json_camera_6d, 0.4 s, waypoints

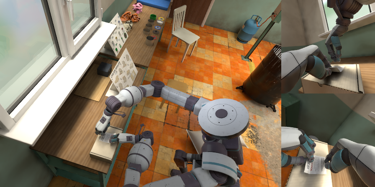R -266 278 1288, -14 62 77, -63 55 -55, 0, tips 20 50 153, 30 64 154, 6 63 154. L -196 325 1288, -77 25 59, 63 18 75, 0, tips 22 -51 152, 30 -64 154, 6 -67 153. Base. Camera 1328, 13 -63 -77
{"right": {"position": [-0.266, 0.278, 1.288], "rotation": [0.763, 0.565, -0.315, -0.632, 0.547, -0.549], "gripper": 0.000, "thumb": [0.020, 0.050, 0.153], "index": [0.030, 0.064, 0.154], "middle": [0.006, 0.063, 0.154]}, "left": {"position": [-0.196, 0.325, 1.288], "rotation": [-0.085, -0.951, 0.299, 0.633, 0.180, 0.753], "gripper": 0.000, "thumb": [0.022, -0.051, 0.152], "index": [0.030, -0.064, 0.154], "middle": [0.006, -0.067, 0.153]}, "base": [0.000, 0.000, 0.000]}

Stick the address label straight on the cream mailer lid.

{"right": {"position": [-0.266, 0.302, 1.301], "rotation": [0.772, 0.556, -0.308, -0.621, 0.554, -0.554], "gripper": 0.000, "thumb": [0.022, 0.052, 0.152], "index": [0.030, 0.063, 0.154], "middle": [0.006, 0.063, 0.154]}, "left": {"position": [-0.196, 0.326, 1.288], "rotation": [-0.084, -0.948, 0.306, 0.635, 0.186, 0.750], "gripper": 0.000, "thumb": [0.024, -0.058, 0.150], "index": [0.029, -0.056, 0.151], "middle": [0.006, -0.064, 0.152]}, "base": [0.000, 0.000, 0.000]}
